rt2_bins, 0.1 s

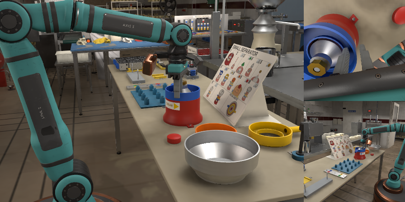R 473 -114 120, 0 0 -100, -81 -58 0, 24. Camera -234 -986 445, 53 79 -30, 83 -56 -3

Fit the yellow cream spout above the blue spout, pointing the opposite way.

0 129 124 139 128 128 126 200
